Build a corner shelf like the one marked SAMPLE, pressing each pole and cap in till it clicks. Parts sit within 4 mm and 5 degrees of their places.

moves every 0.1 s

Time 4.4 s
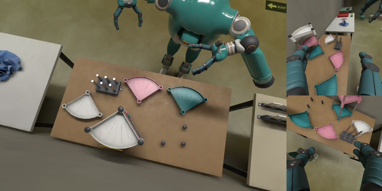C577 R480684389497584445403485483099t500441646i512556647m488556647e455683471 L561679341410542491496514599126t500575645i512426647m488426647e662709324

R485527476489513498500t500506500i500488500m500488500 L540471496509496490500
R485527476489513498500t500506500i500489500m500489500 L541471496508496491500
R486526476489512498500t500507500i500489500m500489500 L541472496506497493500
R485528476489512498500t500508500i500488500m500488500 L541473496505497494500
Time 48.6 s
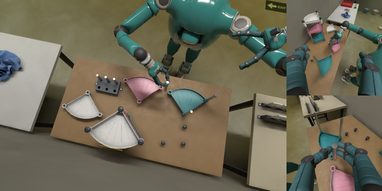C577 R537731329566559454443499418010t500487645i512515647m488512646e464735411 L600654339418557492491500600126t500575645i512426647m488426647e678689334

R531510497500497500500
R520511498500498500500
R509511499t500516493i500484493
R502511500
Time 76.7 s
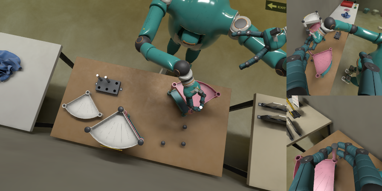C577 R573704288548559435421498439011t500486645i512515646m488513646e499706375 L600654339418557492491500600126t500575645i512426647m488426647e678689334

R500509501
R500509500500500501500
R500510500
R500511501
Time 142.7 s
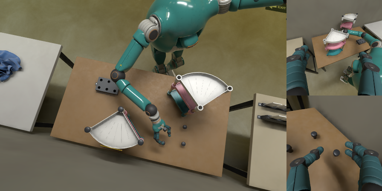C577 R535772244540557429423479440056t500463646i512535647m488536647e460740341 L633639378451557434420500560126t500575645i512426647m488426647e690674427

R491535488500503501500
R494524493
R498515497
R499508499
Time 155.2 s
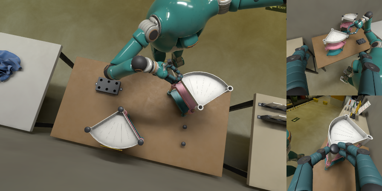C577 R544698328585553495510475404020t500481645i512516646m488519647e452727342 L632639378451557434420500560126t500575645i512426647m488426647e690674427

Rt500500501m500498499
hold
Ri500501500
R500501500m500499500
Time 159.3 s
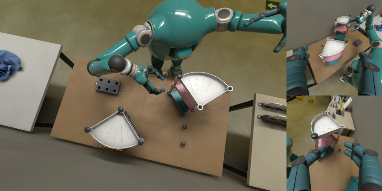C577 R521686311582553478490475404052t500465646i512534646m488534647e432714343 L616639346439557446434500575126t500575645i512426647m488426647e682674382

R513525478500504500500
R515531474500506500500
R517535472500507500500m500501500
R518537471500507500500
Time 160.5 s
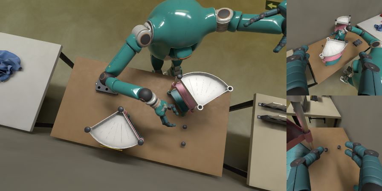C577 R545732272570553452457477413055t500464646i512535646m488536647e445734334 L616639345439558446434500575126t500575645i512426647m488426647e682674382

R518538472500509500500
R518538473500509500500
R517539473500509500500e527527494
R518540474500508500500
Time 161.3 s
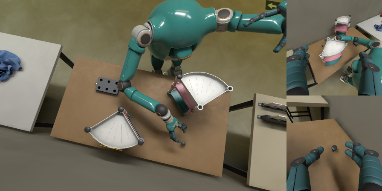C577 R561766248556553437437478425055t500464646i512535646m488536647e468754329 L616639345439557446434500575126t500575645i512426647m488426647e681674382

R516538477499506500500
R513534481499505500500
R510528486500503500500
R505520491500502500500
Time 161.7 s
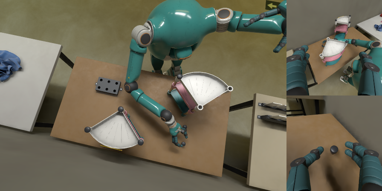C577 R567780241553553434433478429055t500464646i512535646m488536647e479759329 L616639345439557446434500575126t500575645i512426647m488426647e681674382

R503514495500502500500
R501507498
hold
hold
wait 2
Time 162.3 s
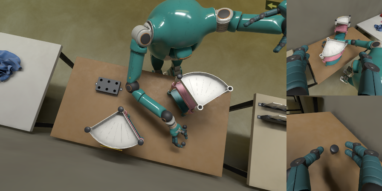C577 R567782240552553433432478430055t500464646i512535646m488536647e481760329 L616639345439557446434500575126t500575645i512426647m488426647e682674382

R502507496t500509500i500492500m500492500
R505513492t500512500i500488500m500488500
R505513492t500513500i500488500m500488500
R504510494t500506500i500489500m500489500
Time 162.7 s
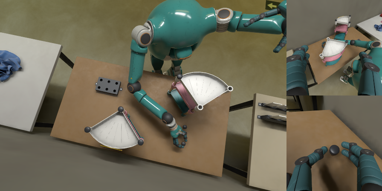C577 R569787237552553433432478430033t500475646i512525646m488525647e484760328 L616639345439557446434500575126t500575645i512426647m488426647e682674382

Rt500506500i500495500m500495500
Ri500496500m500495500
R500500500t500506498i500498499m500497499
Rt500501500i500498500m500498500
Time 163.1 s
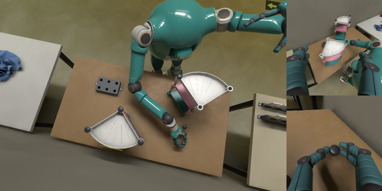C577 R569788236552553433432478430024t500480645i512520646m488521647e485760328 L616639345439557446434500575126t500575645i512426647m488426647e682674382

Rt500505498i500497499m500496499
Rt500509498i500495499m500493498
Rt500511496i500494498m500492497
Rt500508498i500496499
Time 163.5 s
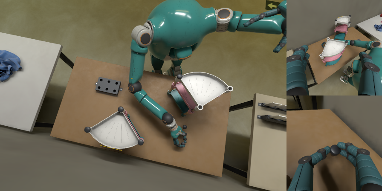C577 R569788236552553433432478430019t500483645i512515645m488521647e485760328 L616639345439557446434500575126t500575645i512426647m488426647e682674382

Rt500505499i500499500m500493498
Rt500502500i500501501m500494499
Rt500501499i500503501m500495499
R500499500t500501499
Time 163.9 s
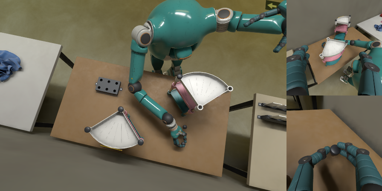C577 R569788236552553433432478430020t500481645i512516646m488521647e485760328 L616639345439557446434500575126t500575645i512426647m488426647e682674382

R500492500i500503501m500496499
R500483500500499500500t500501500
R501472501500496500500
R503464502500493500500m500497499e492484490
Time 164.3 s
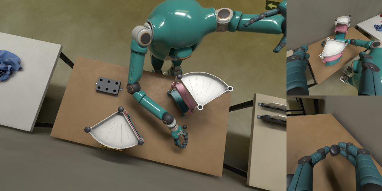C577 R570779237554553435435478427022t500480646i512518646m488521647e483757326 L616639345439557446434500575126t500575645i512426647m488426647e682674382

R508457506500489500500i500501500
R512453508500487500500
R513451509500485500500
R514451509500484499500
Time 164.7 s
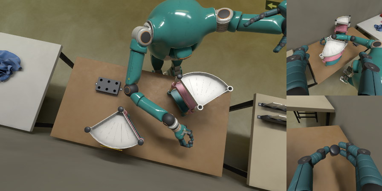C577 R575758241567553448451478416023t500480646i512519646m488521647e480746320 L616639345439557446434500575126t500575645i512426647m488426647e682674382

R514450509500484499500
R515451509501484500500e509474487
R515452509501485500500
R516452511500486500500
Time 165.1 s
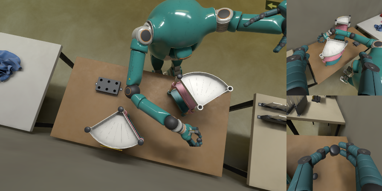C577 R582737246577553465472478406023t500480646i512519646m488521647e483734314 L616639345439557446434500575126t500575645i512426647m488426647e682674382

R516453514500487500500
R516453516500487499500
R516455519500488499500
R517457522500490500500
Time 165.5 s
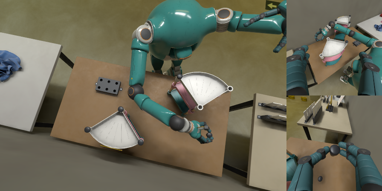C577 R588717255582553480490478403023t500480646i512519646m488521647e489723310 L616639345439557446434500575126t500575645i512426647m488426647e682674382

R518460526501491500500
R518462529501492500500
R517465533500493500500
R517468536500494500500
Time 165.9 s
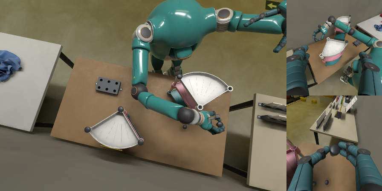C577 R596701269584553489502478402023t500480646i512519646m488521647e494714308 L616639345439557446434500575126t500575645i512426647m488426647e682674382

R517472539500495500500
R517474542500495500500e510490499
R517477544500496499500
R517479544501497499500
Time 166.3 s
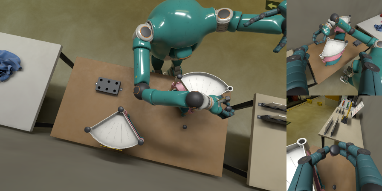C577 R603690287585553494507478403023t500480646i512519646m488521647e498709308 L616639345439557446434500575126t500575645i512426647m488426647e682674382

R516482545501498500500
R516485546500498500500
R514489542500498500500
R512493535
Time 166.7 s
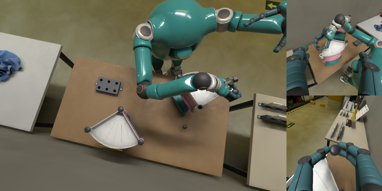C577 R609684306585553496509478403023t500480646i512519646m488521647e502704308 L616639346439557446434500575126t500575645i512426647m488426647e681674382

R508499525
R505504517500499500500
R502508508
R501509502
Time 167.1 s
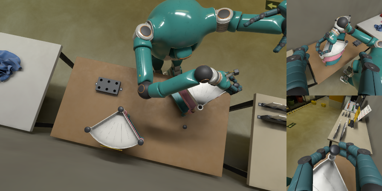C577 R611686313585553497510478403023t500480646i512519646m488521647e504704308 L616639345439557446434500575126t500575645i512426647m488426647e682674382

R500506500
hold
hold
hold
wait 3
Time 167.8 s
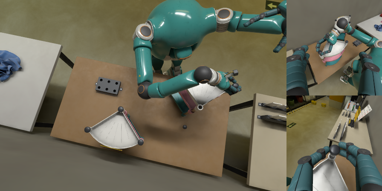C577 R611687313585553497510478403023t500480646i512519646m488521647e503705308 L616639345439557446434500575126t500575645i512426647m488426647e682674382

R500507500499500500500
R500513500498500499500
R499513500498500499500
R499510500
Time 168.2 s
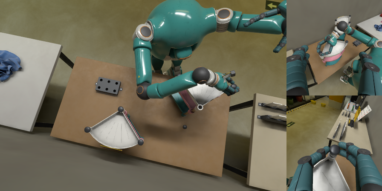C577 R611692312585552496510476404023t500480646i512519646m488521647e502708308 L616639345439557446434500575126t500575645i512426647m488426647e682674382

R500511500
R500513500
R500513500
R500511500
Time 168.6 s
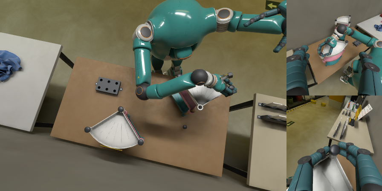C577 R611697312585552496510476404023t500480646i512519646m488521647e501711308 L616639345439557446434500575126t500575645i512426647m488426647e682674382

R500506500
hold
hold
hold
Rt500501500m500499500
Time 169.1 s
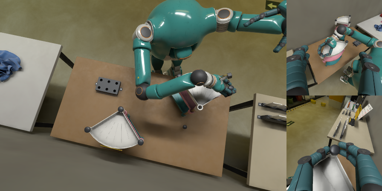C577 R611698312585552496510476404023t500480646i512519646m488521647e500712308 L616639345439557446434500575126t500575645i512426647m488426647e682674382

R500501500t500500499m500499500
Rt500498500i500502500m500502500
Rt500497500i500503500m500503500
Rt500496500i500505500m500504500
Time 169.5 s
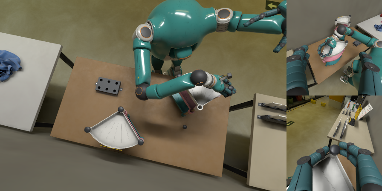C577 R611698312585552496510476404027t500478646i512521646m488523647e500713308 L616639345439557446434500575126t500575645i512426647m488426647e682674382

R500498500t500494500i500506500m500505500
R500489500m500503500
R500481498
R501483491e507490500
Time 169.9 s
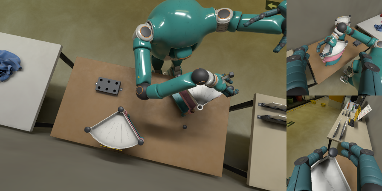C577 R611693312585552496510475404036t500473646i512526646m488526647e501710308 L616639345439557446434500575126t500575645i512426647m488426647e681674382

R502490483e506496500
R501498483
R500505489
R500510494500501501500
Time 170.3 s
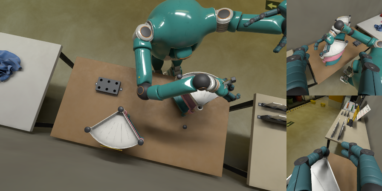C577 R611693306585552496510476403036t500473646i512526646m488526647e502709308 L616639345439557446434500575126t500575645i512426647m488426647e681674382

R500514497500501502500
R500516498501500503500
R500520496501500505500
R499520495
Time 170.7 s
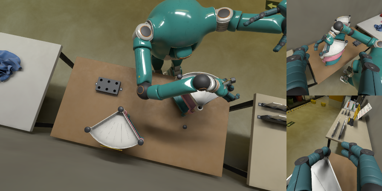C577 R611694306585553497511477403032t500477644i512526646m488526647e502710308 L616639346439557446434500575126t500575645i512426647m488426647e682674382

R499517495t500495502
R499507495499501502500t500493502
R499496497497501500500
R500491500497500499500t500493502
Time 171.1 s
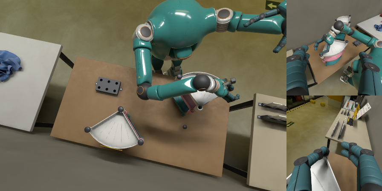C577 R611694305585553496509477403037t500472646i512526646m488526647e502710308 L616640345439558446434500575126t500575645i512426647m488426647e682674382

R500490505
R499495515t500501500
R498503522
R499515516t500503499
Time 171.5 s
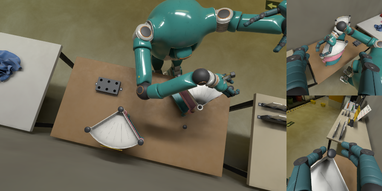C577 R611693312585552495510475404038t500471646i512526646m488526647e502709308 L616639346439557446434500575126t500575645i512426647m488426647e681674382

R500522507
R501517502
hold
hold
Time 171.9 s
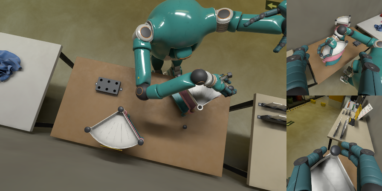C577 R611698313585552495510476404036t500473645i512526646m488526647e501713308 L616639345439557446434500575126t500575645i512426647m488426647e681674382

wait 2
R500501500t500504500i500496500m500495499
R500502500m500494499
Rt500505500i500495500m500494500
Rt500501500i500499500m500499500
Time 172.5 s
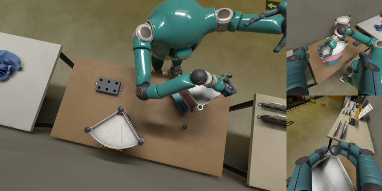C577 R611699313585552495510476404029t500476645i512522646m488522647e501713308 L616639345439557446434500575126t500575645i512426647m488426647e681674382

Rt500503499i500498499m500498499
Rt500506498i500496499m500495498
Rt500509497i500494498m500493498
hold
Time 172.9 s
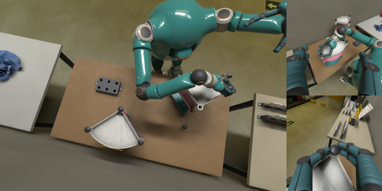C577 R611699313585552495510476404021t500482644i512518645m488521646e501713308 L616639345439557446434500575126t500575645i512426647m488426647e681674382

Rt500504499m500494499
Rm500493499
R500496500i500499500
R500493500t500504499
R500494500
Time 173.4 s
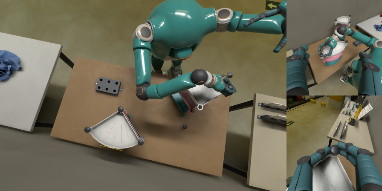C577 R611697313585552495510476403020t500481644i512516644m488520646e501712308 L616639345439557446434500575126t500575645i512426647m488426647e681674382

Rt500504499
Ri500500501
Rt500502500i500501501m500495499
Rm500496499
Rt500501500i500502501
Rt500501500m500497499
hold
R501501500t500501500m500498499
R501504500t500501500m500499500
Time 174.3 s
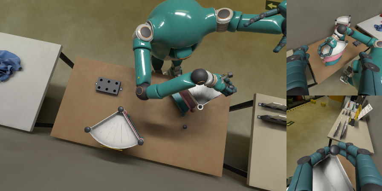C577 R611697313585552496510476403022t500480645i512517646m488520647e501712308 L616639345439557446434500575126t500575645i512426647m488426647e681674382

R501507501t500499500m500501500
R500505501t500498500i500502500m500502500
R499501500t500496500i500503500m500503500
R496493500t500495500i500505500m500504500
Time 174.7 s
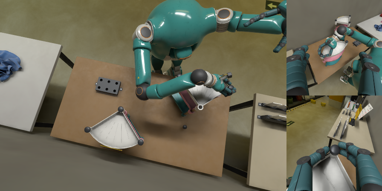C577 R611699313585552496510476404025t500479645i512519646m488523647e501713308 L616639345439557446434500575126t500575645i512426647m488426647e681674382

R494486500t500488500i500513500m500512500
R492483498t500486500i500515500m500513499
R492485494i500513500m500510499
R492489484m500505500
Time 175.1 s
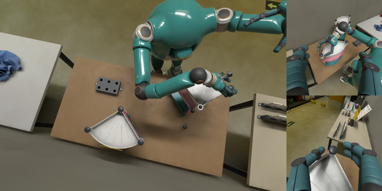C577 R608692312585552495510476403051t500465645i512532646m488534646e499709308 L616639345439557446434500575126t500575645i512426647m488426647e682674382

R492493473
R491496462500501500500
R490499454500502500500
R488503449
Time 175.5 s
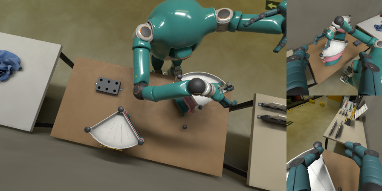C577 R604690297585553495509476403056t500463645i512535646m488536647e497708308 L616639345439557446434500575126t500575645i512426647m488426647e682674382

R487508448499502500500
R487512452e501507500
R488515457500503500500
R489519463
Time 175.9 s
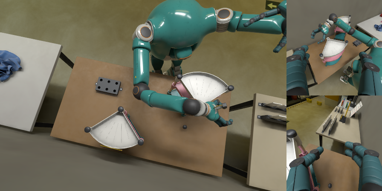C577 R599695276585553493507476403056t500463645i512535646m488536647e497710308 L616639345439557446434500575126t500575645i512426647m488426647e681674382

R488522468500503501500
R487527472500503501500
R486531475500503500500
R485537479500504500500
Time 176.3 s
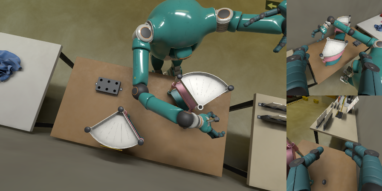C577 R594706263584553490504477403056t500463645i512535646m488536647e495715308 L616639345439557446434500575126t500575645i512426647m488426647e681674382

R485541484500504501500
R485545488500504501500
R484549492500505500500
R483551496500505500500
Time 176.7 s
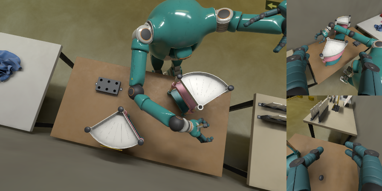C577 R587726257583553485497477403056t500463645i512535646m488536647e488727311 L616639345439557446434500575126t500575645i512426647m488426647e681674382

R483552500501505501500
R484552504501506501500e481531515
R483551507501506501500e480532518
R483550510500506501500
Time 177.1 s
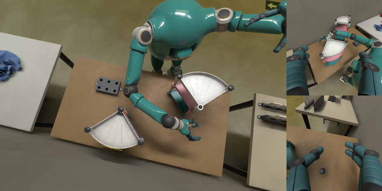C577 R580748257581554478489478403056t500463645i512535646m488536647e479740318 L616639345439557446434500575126t500575645i512426647m488426647e682674382

R483550513500506501500
R483549515501506501500
R483547516501505501500
R486542515501504500500
